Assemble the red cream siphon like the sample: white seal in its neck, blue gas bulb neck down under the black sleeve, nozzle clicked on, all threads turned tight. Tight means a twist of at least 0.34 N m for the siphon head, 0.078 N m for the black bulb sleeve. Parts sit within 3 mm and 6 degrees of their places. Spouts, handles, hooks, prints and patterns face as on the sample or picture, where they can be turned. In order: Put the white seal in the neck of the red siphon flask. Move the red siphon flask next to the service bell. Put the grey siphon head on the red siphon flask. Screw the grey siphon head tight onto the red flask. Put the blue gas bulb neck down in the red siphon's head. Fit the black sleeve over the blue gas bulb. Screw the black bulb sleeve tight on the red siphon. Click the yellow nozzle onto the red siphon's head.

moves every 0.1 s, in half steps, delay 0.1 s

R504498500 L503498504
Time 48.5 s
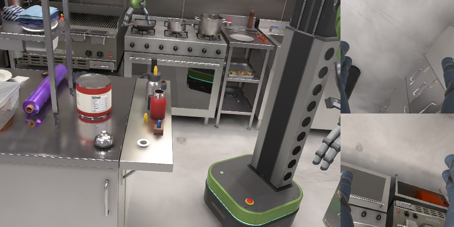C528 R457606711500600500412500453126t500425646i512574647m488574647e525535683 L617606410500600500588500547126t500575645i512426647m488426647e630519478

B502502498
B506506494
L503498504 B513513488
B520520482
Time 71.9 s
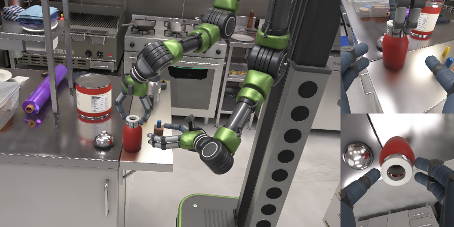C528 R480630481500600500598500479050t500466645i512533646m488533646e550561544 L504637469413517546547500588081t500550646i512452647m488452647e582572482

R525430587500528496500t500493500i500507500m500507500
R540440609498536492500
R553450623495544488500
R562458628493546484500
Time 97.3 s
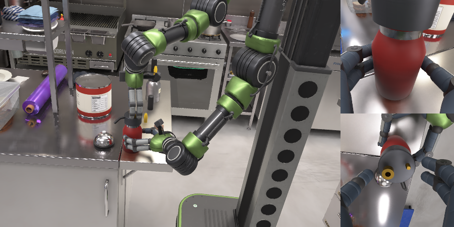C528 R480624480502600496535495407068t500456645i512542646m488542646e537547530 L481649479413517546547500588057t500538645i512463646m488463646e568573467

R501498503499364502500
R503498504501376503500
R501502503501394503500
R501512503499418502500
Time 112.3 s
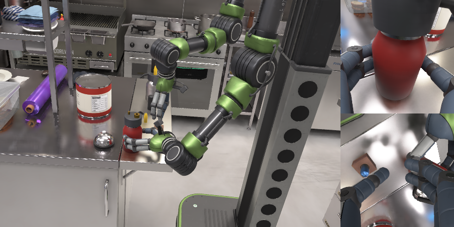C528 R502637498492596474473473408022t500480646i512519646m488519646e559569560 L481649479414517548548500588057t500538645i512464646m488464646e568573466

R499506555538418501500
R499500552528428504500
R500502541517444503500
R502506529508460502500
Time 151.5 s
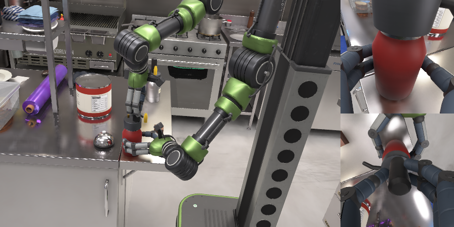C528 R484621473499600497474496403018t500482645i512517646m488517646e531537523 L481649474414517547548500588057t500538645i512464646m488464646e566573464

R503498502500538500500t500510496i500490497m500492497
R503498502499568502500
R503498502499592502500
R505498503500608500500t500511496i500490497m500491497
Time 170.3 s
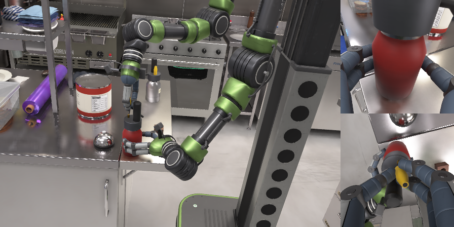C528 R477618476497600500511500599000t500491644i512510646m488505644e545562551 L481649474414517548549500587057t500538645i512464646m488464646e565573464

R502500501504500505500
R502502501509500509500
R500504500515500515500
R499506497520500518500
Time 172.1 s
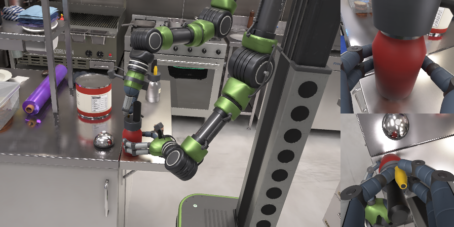C528 R475623475482597517512485598000t500490644i512509646m488504644e547561547 L481649474414517548549500587057t500538645i512464646m488464646e565573464

R500502504
R501502503
R502504501
R502506501
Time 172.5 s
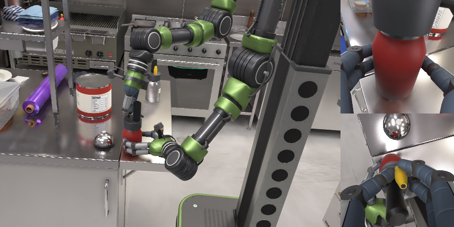C528 R475623476483597514512488599000t500490644i512509646m488504644e547562548 L481649474414517548549500587057t500538645i512464646m488464646e565573464

R503508502
R504512505
R504516505
hold
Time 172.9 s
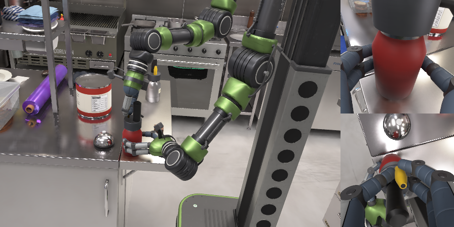C528 R475624476482597514512488599000t500490644i512509646m488504644e547561548 L481649474414517548549500587057t500538645i512464646m488464646e565573464

hold
hold
R505510503
R505508503
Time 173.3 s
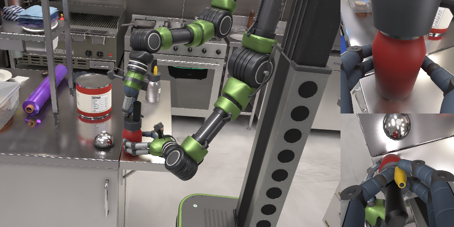C528 R475624476482597514512488599000t500490644i512509646m488504643e546561548 L481649474414517548549500587057t500538645i512464646m488464646e565573464

R503504502t500510496i500489495m500498500
R503502502
R503498502
R503494502
R502492501
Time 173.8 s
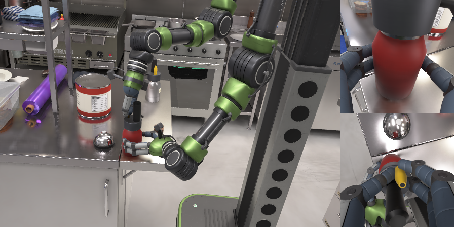C528 R475624476482597514512488599000t500491644i512509646m488504643e547562548 L481649474414517548549500587057t500538645i512464646m488464646e565573464

R502490501
hold
hold
R502498501
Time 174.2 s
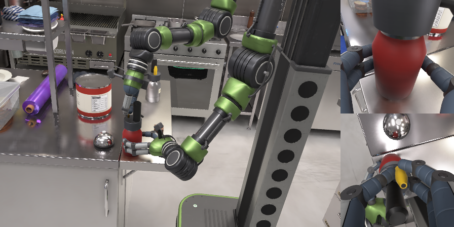C528 R475623476482597514512488599000t500491644i512510646m488505644e547562548 L481649474414517548549500587057t500538645i512464646m488464646e565573464

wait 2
R504498500495500497500
R504500500490500492500
R504500500488500489500
R504500500490500490500
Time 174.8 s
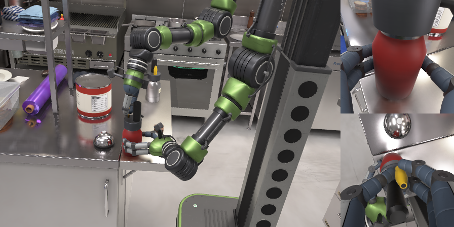C528 R476623475484598512512489599000t500491644i512510646m488505644e547562548 L481649474414517548549500587057t500538645i512464646m488464646e565573464

hold
hold
R502500501498500499500
hold
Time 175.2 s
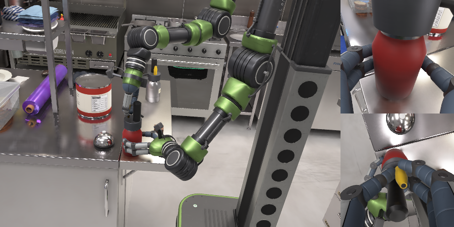C528 R476623475488599508511493599000t500491644i512510646m488505644e546562549 L481649474414517548549500587057t500538645i512464646m488464646e565573464

hold
R501498503
R503500504502500497500
R504500505505500487500
R505502503507500483500
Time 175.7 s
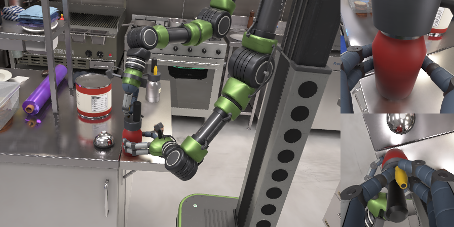C528 R476623475489599508511493599000t500491644i512510646m488505644e546562549 L481649474414517548549500587057t500538645i512464646m488464646e565573464

R505502503
R503504502501500494500
hold
R503504504
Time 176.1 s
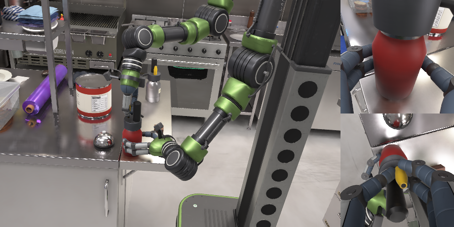C528 R477624475496599511510490599000t500491644i512510646m488505644e543560547 L481649474414517548549500587057t500538645i512464646m488464646e565573464

R503508504
R503510504
R503512504
R504510505
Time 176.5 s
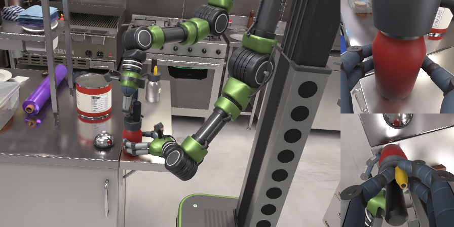C528 R477625475497599510511490599000t500491644i512510646m488505644e543560547 L481649474414517548549500587057t500538645i512464646m488464646e565573464

hold
hold
hold
R503510506
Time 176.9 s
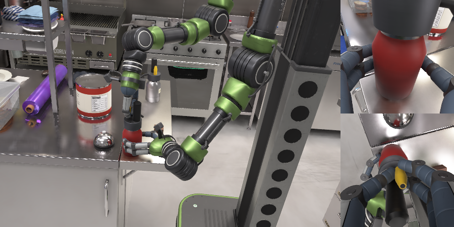C528 R477625475496599510511490599000t500491644i512509646m488504644e543560547 L481649474414517548549500587057t500538645i512464646m488464646e565573464

R505516507
R505520507
R507522508
R507524508
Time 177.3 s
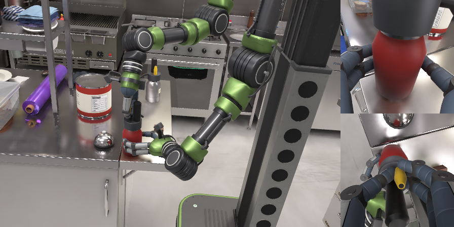C528 R477626475496599510511491599000t500491644i512509645m488504643e543560547 L482649474414517548549500587057t500538645i512464646m488464646e565573464

R508526511
Rt500509496i500491497m500497500
hold
hold
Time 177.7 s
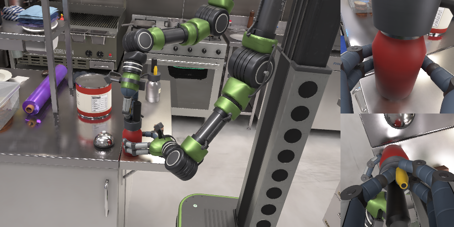C528 R477626475496599509511491599000t500492643i512510646m488504643e543560547 L482649474414517548549500587057t500538645i512464646m488464646e565572464

R508528514
R510530515
R510534515
R511538517
R511540517
R513542518
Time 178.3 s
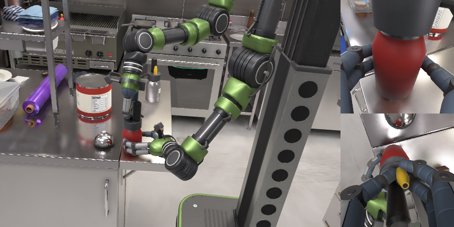C528 R477626475495600509511492599000t500493642i512511646m488504644e543560547 L482649474414517548549500587057t500538645i512464646m488464646e565572463

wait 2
R511536517
R509528517
R508518514
R506508510
R504498509
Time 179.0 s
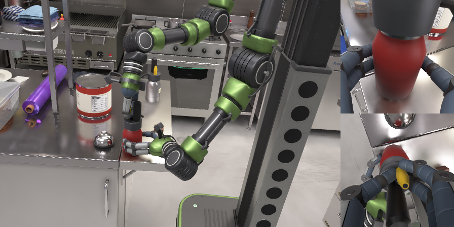C528 R477626475496600509511492599000t500492642i512511646m488504644e543560547 L482649474414517548549500587057t500538645i512464646m488464646e565573464

R502488505
R501482503
R500478500
R500480500
